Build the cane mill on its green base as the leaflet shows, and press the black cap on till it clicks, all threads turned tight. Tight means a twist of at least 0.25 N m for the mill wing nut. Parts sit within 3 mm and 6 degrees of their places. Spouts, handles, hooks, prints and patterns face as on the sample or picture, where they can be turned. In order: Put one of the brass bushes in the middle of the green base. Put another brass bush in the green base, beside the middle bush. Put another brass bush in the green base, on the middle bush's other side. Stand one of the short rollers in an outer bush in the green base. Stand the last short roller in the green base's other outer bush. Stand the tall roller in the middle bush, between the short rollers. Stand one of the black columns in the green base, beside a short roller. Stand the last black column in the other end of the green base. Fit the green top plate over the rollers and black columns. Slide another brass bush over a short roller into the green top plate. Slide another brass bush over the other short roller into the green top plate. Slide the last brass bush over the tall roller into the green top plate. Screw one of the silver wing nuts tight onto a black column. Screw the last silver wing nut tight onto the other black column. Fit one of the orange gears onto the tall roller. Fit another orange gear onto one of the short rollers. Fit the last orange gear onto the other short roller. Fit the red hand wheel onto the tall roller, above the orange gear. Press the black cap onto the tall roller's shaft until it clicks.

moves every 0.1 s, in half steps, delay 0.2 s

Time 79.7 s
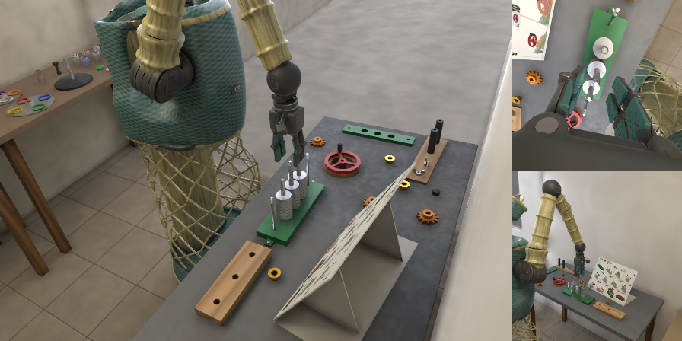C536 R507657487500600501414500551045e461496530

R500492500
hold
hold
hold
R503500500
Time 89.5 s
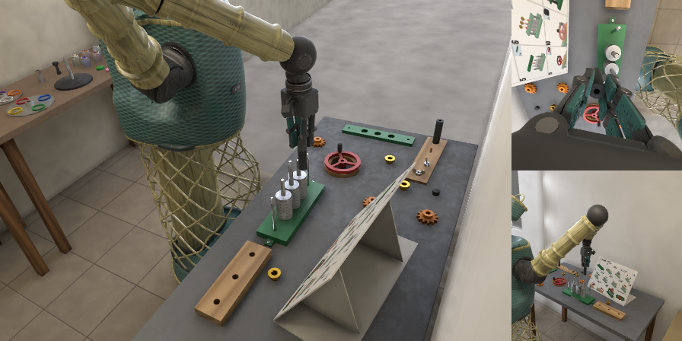C536 R511643473501600501430499571019e409525450

R420540450e420538478
R445550465e456530482
R469552481e491520486
R489532493e506508492
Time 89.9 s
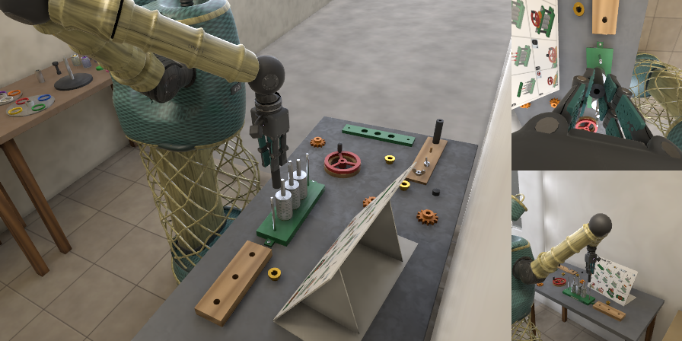C536 R495651463501600502430499571019e392533445

R497510500
hold
hold
R502496499
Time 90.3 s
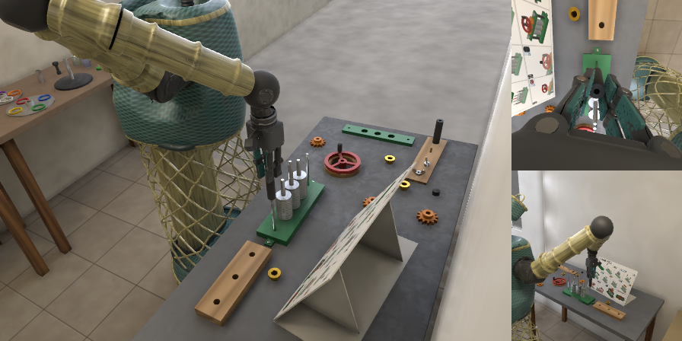C536 R493655463500600501430499571019e393534444

R500496497
R499502498
R500510500
hold
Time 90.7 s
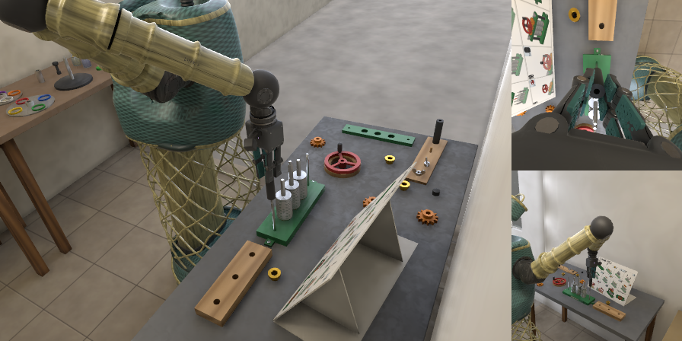C536 R493655462500600501430499571019e392534444

R501506502
hold
hold
R500500500
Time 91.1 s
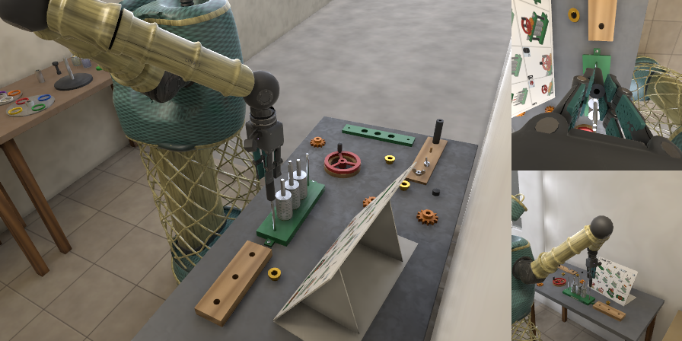C536 R493656462500600501430499571019e393534444

R501494502
hold
R503494503
R501502502
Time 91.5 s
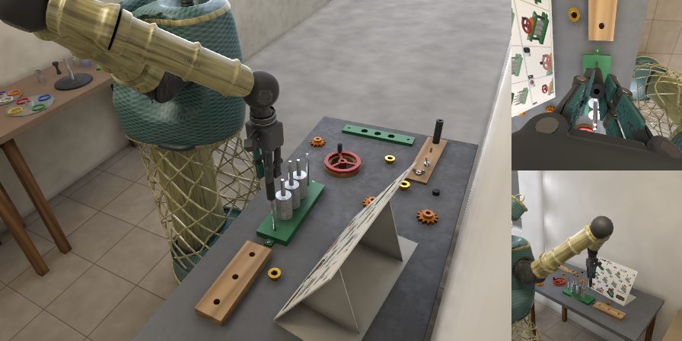C536 R493655462500600501430499571019e392534444

R501510502
R500510500
hold
hold
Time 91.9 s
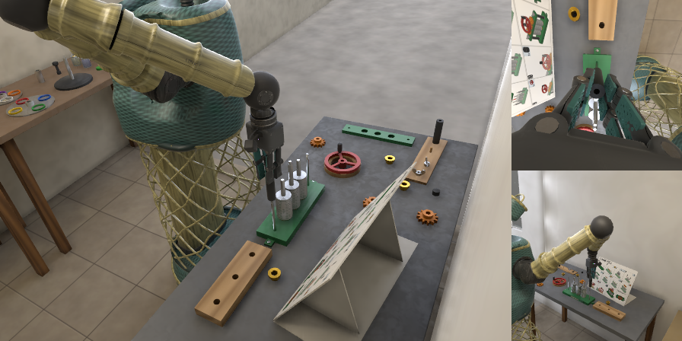C536 R493656462500600501430499571019e393534444

hold
R501498502
hold
R503498503
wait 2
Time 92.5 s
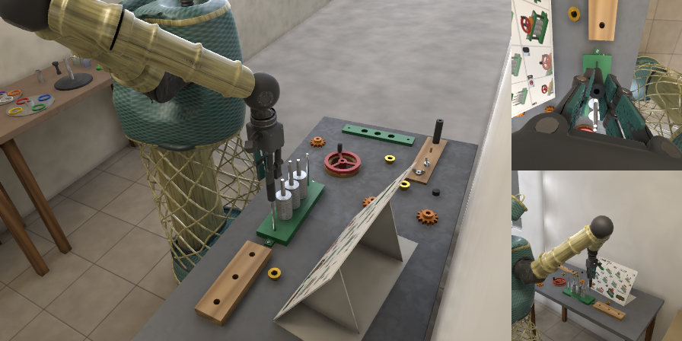C536 R493656462500600501430499571019e394533444

hold
R500514500
R500532500e517512489
R501550502e529514484
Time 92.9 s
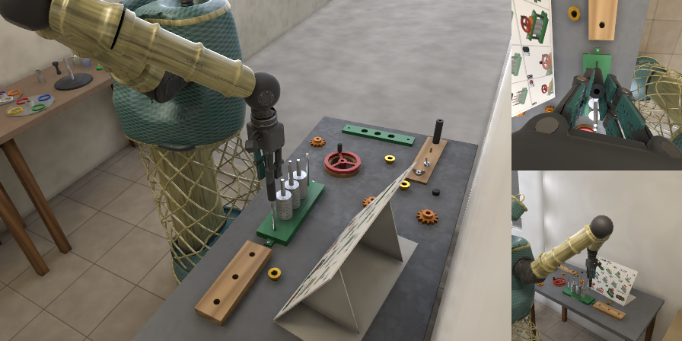C536 R493657462500600501430499571019e395533443

R501558502e536514484
R498566501e541516484
R498564501e541516484
R498562501e543518483
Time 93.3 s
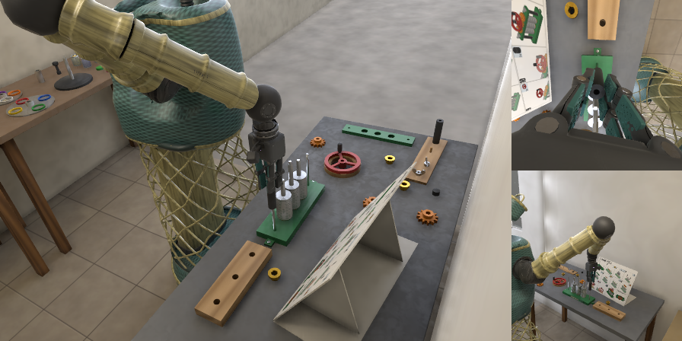C536 R494668462500600501430499571019e402537440

R501560502e544520484
R501552502e538518487
R500542500e531514490
R500528500e522510492
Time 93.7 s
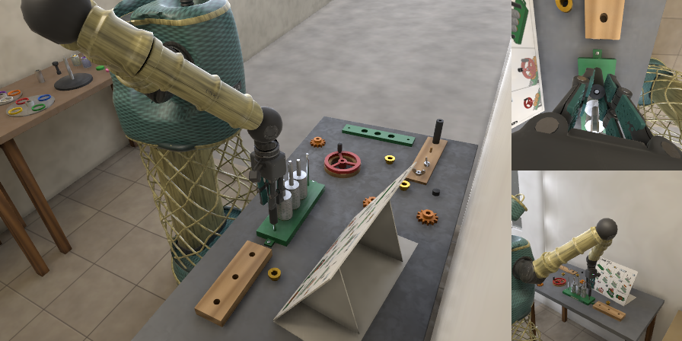C536 R493681463500600501430499571019e411540437

R500518500e515508496
R500508500e507504499
Re500502500
hold
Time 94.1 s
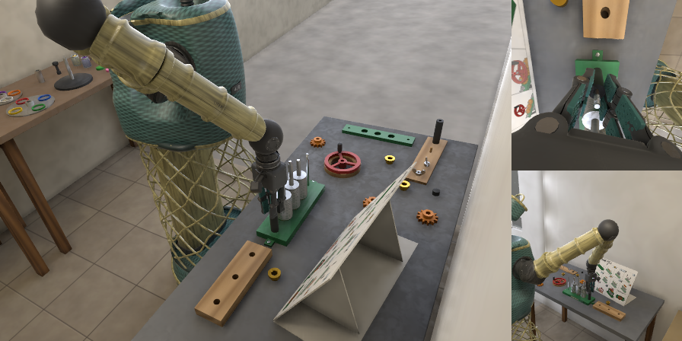C536 R493687463500600501430499571019e415542436

hold
R500500500500500500516
hold
hold
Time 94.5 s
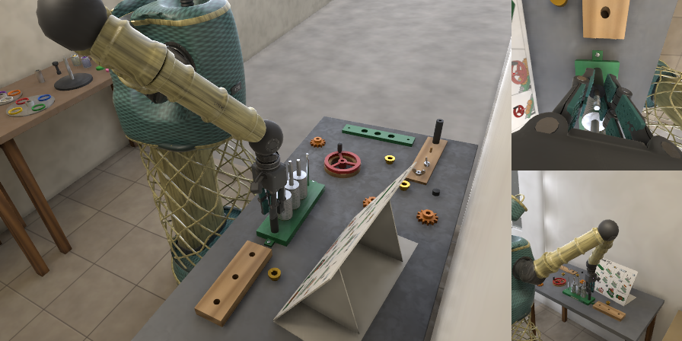C536 R493687463500600501430499571022e415542436

hold
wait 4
R498500501
hold
hold
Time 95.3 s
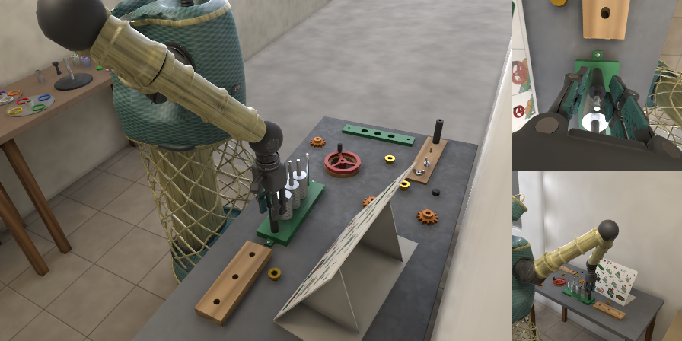C536 R493687463500600501430499571035e415542435

hold
R501476502
R501448502e463482512
R500424503e447478518
R503414503e444474523
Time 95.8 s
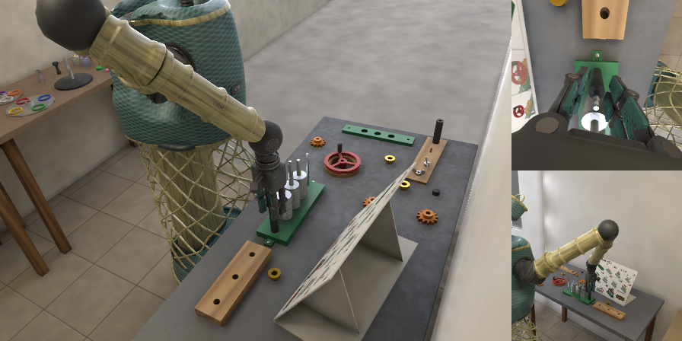C536 R493684462500600501430499571035e411540437

R517408512e462470526
R536408525e489468527
R557420538e528464528
R575438550501500502511e563464529
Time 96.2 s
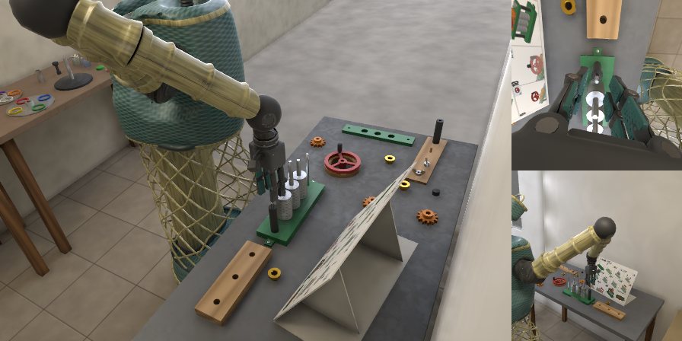C536 R495665464500600501430500571035e402534442

R585456557500498500500e585468528
R588470560500498500500e593472528
R589478561e598478528
R590482563e599484530
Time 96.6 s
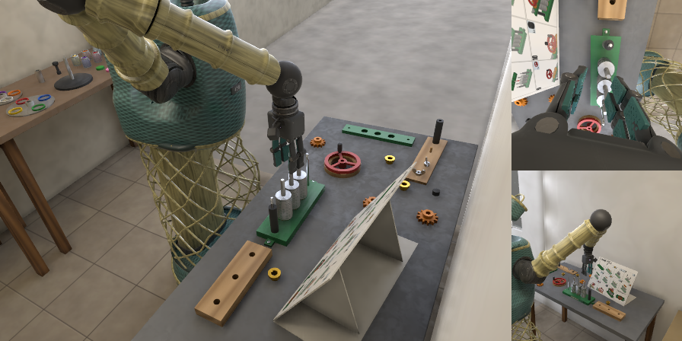C536 R511653475500600500429499571046e418526449

R593488563502498499500e600488534
R593494563e599492535
R593498563e599498535
R593500563e597502536
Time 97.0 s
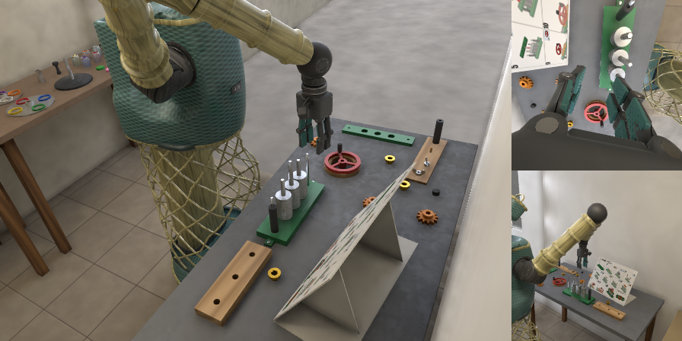C536 R530650488499600501429499570046e440523456

R593502563499498498500e596506538
R593504563
R593506563
R593508563502498499500
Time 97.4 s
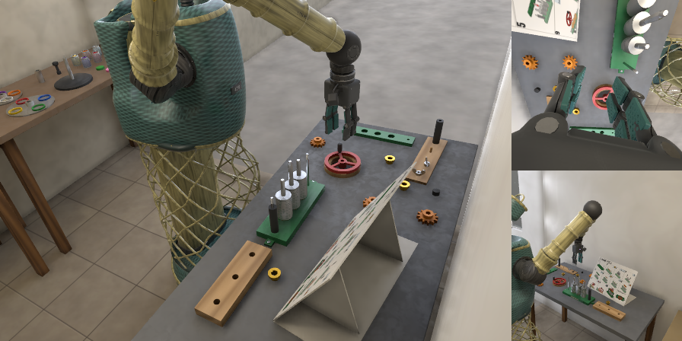C536 R550649501499600500428499570046e461523465

R592510562
R592512562e584528542
R592514562e582532544
R590516563500498497500e581534548
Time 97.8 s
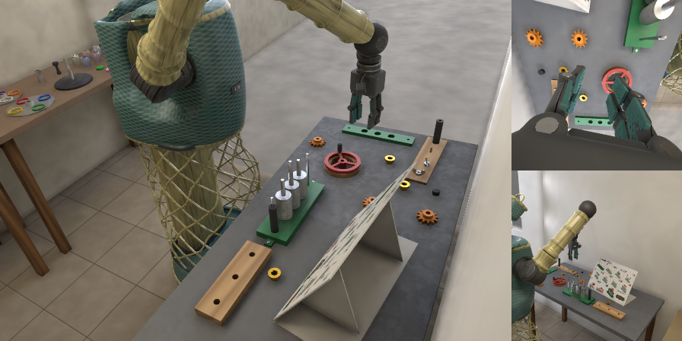C536 R570651514499600500428499569046e480528475

R590518563e579536549
R592518562e578540550
R592520562e576544554
R589522561500498497500e574548556
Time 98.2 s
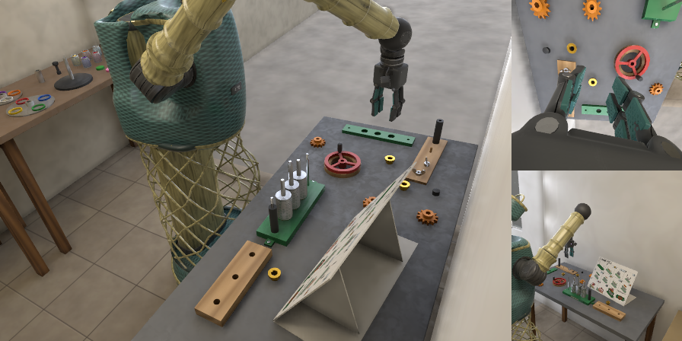C536 R589654527499600500427499568046e497536486

R589522561e571550555
R591522560e571556558
R591526560499498498500
R589530558
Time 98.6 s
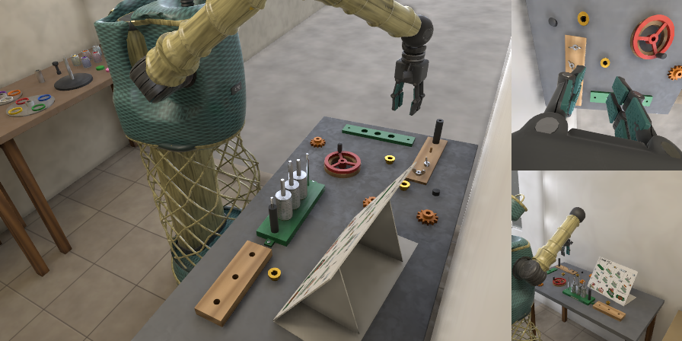C536 R608658540499600501427499568046e513547498

R588532560
R587534558
R585538557500498497500e557586567
R580542553e552590563
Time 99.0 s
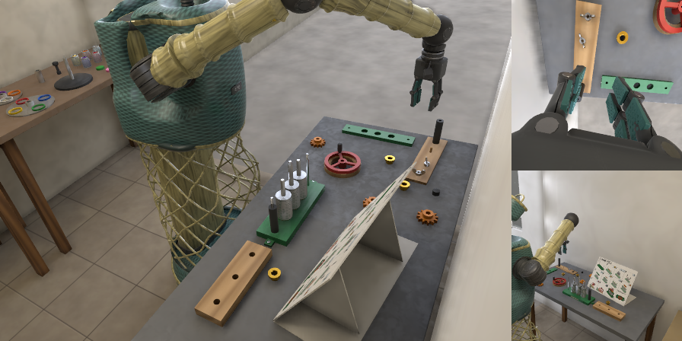C536 R627664553499600500426499567046e527562513

R561544540
R539540525
R519526510
hold
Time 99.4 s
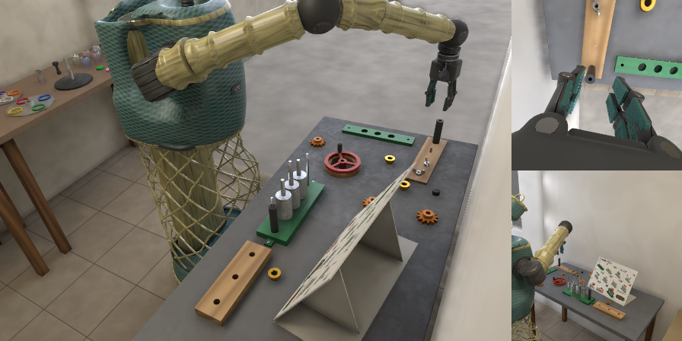C536 R642673563499600501425499567046e536578525

R500500500
hold
R500504500
R503524497
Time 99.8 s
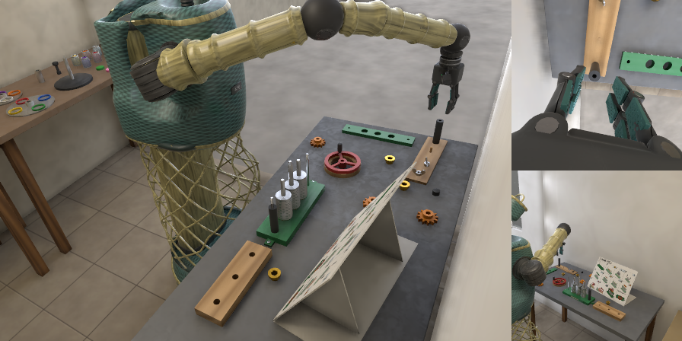C536 R643675564500600500425500567046e536579525

R505544493
R505554496
R503552497
R502544499
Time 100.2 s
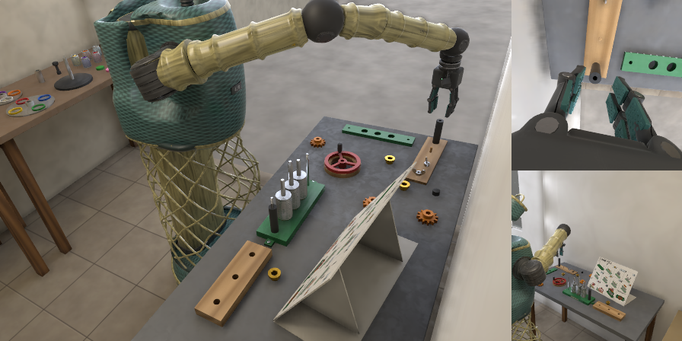C536 R644681563500600500425500567046e537584526

R499534498
R499520498
hold
hold
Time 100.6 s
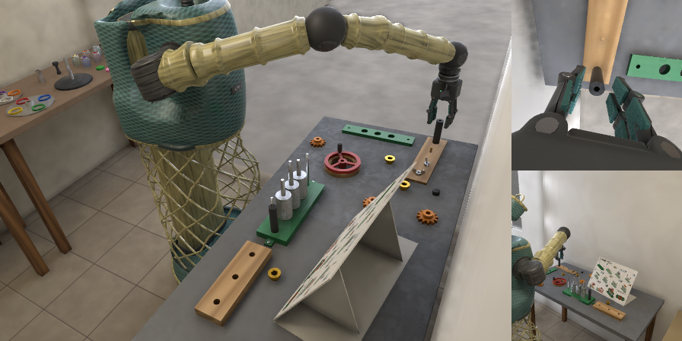C536 R644690563500600500425500567046e539588526

R498498501500500500460
R500500500500500500460
R500500500500500500460
R500500500500500500475
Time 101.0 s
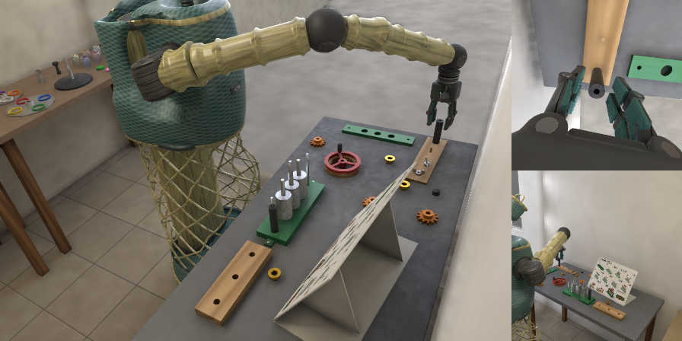C536 R644690563500600500425500567036e539588526

hold
hold
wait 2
R498476501
R497454500e492474491
